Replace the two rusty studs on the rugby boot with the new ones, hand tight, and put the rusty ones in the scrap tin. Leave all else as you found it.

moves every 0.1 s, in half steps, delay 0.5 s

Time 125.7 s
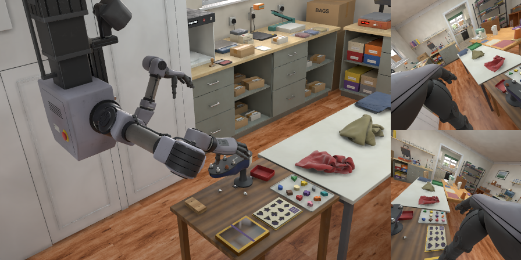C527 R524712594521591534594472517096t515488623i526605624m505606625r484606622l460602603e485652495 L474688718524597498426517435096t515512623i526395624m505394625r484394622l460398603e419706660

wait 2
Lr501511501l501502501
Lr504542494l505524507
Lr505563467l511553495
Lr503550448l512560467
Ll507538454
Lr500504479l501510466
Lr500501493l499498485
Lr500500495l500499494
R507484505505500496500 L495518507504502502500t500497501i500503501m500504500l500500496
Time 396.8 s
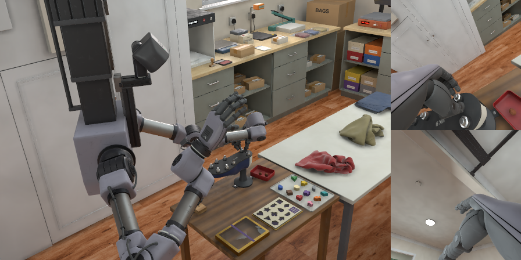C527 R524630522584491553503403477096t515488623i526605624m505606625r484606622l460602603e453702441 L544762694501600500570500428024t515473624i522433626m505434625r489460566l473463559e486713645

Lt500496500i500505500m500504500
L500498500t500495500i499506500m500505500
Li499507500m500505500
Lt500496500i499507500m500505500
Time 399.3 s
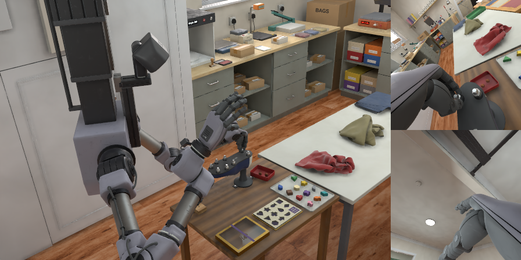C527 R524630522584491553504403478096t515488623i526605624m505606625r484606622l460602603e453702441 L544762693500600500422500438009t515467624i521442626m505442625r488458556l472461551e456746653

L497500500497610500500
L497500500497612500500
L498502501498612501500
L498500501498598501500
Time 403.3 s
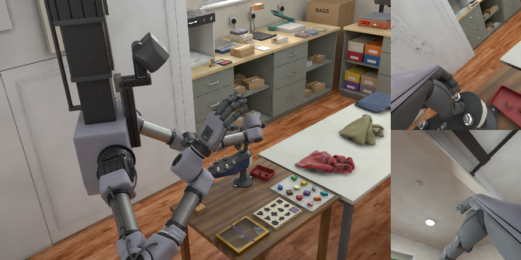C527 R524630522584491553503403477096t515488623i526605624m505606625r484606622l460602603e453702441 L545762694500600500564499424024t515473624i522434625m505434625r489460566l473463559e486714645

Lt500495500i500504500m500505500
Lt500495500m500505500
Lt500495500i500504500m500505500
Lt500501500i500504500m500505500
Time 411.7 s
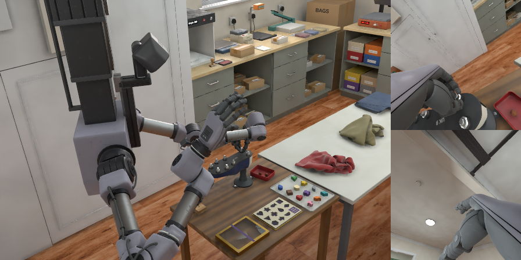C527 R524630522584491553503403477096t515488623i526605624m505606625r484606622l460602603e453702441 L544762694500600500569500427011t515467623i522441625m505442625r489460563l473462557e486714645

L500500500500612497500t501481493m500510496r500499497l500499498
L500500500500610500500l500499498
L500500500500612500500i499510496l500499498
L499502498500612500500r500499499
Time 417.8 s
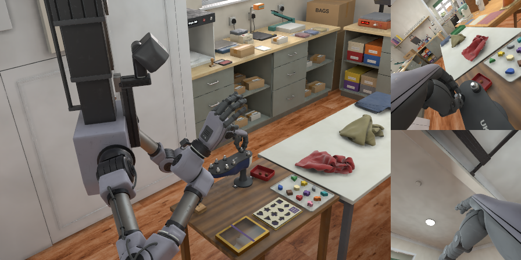C527 R524630523584491553504403477096t515488623i526605624m505606625r484606622l460602603e453702441 L544762694504600504416505445008t517466624i522440625m505445624r489460561l473462555e452748654

hold
Lt501459475i498527487m500517488r500498499l500499499
Lt500467483i498521491m500513491r500499500
L506500482496500501500t499488496i499507498m500505498r500500501
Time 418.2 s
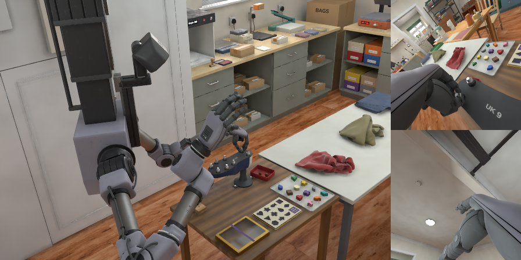C527 R524630523584491553504403477096t515488623i526605624m505606625r484606622l460602603e453702441 L544762694505600503403505478006t521464623i522439626m505447624r488459557l473461552e448747662

L507500487495498504500t499500500i500499500m500499500l500501501
L507500489495498507500t499501500r500501500
L505500493495498507500m500498500
L505500493495496504500t499500500i500499500
L504496492t500502499i500497499m500496500
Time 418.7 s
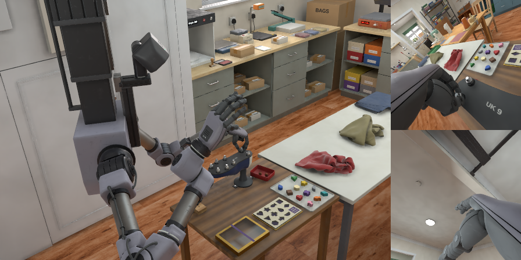C527 R524630523584491553504403477096t515488623i526605624m505606625r484606622l460602603e453702441 L544762694504600502403504478007t522465623i522438626m505447624r488458556l472460551e448747663

L504474489499500498500t498506500i501494499m500488501r500501503l500500502
L503454487502500493500t496511501i501493500m500482501r500501505l500501504
L491452492509492480500t495512501i501491500m500483500r500502506l500501505
L474464493518482465500t496511501i501491500m500488501r500501506l500501505
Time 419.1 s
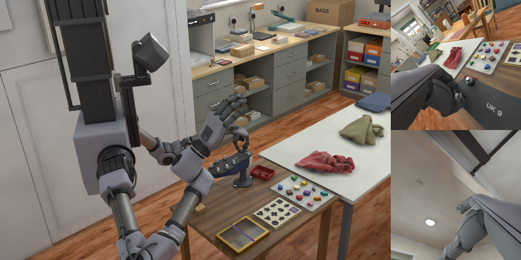C527 R524630522584491553503403477096t515488623i526605624m505606625r484606622l460602603e452702441 L544762694500600501403500476010t521467624i522437626m505446624r488458556l473461552e450745663

L452466482522478451500t498511500i501490500m500491501r500500505
L439460470525480441500t499507500
L431450463522488441500
L431444463518494449500i500499500
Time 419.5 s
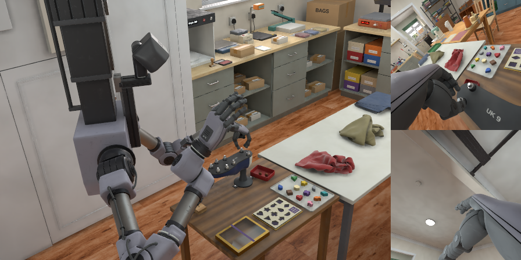C527 R525630522584491553503403477096t515488623i526605624m505606625r484606622l460602603e452702441 L544754692509599505405510472036t517478624i523428625m505427624r489460562l473462557e449746662

L438444468513498459500
L449452472510500468500
L458460477508500475500
L466468481505500481500
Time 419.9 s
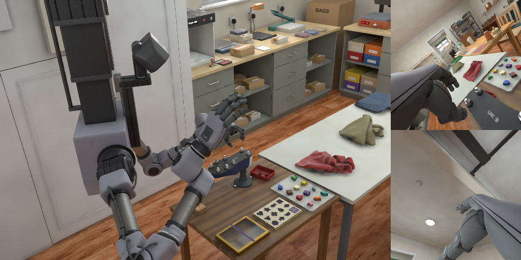C527 R524630522584491553504403478096t515488623i526605624m505606625r484606622l460602603e453702441 L534746688541589521418546466051t515486624i524420626m505420625r489460566l473463559e427757655

L481482490502502490500
hold
hold
hold
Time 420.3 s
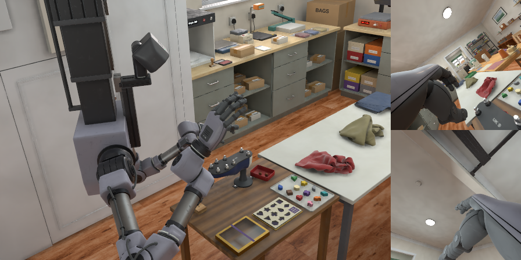C527 R524630522584491553503403477096t515488623i526605624m505606625r484606622l460602603e453702441 L523734682562573529433568470052t515487624i524420626m505420625r489460566l473463559e411761649

hold
hold
hold
hold
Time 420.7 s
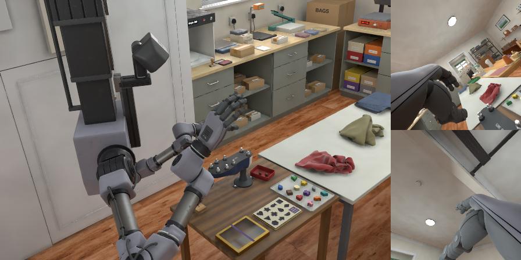C527 R524630522584491553503403477096t515488623i526605624m505606625r484606622l460602603e453702441 L521732681564571529435570471052t515487624i524420626m505420625r489460566l473463559e408761649

hold
hold
hold
hold
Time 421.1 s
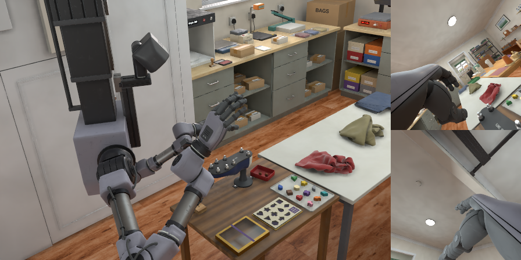C527 R524630522584491553503403477096t515488623i526605624m505606625r484606622l460602603e453702441 L521732681564571529435570471052t515487624i524420626m505420625r489460566l473463559e408761649

hold
hold
hold
hold
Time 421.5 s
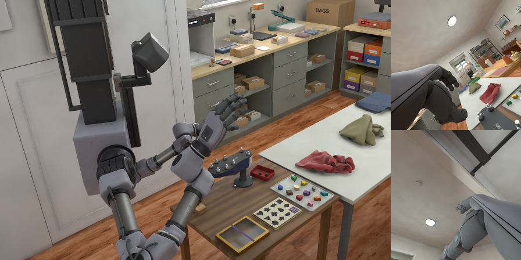C527 R524630522584491553503403477096t515488623i526605624m505606625r484606622l460602603e453702441 L521732681564571529435570471052t515487624i524420626m505420625r489460566l473463559e408761649

done
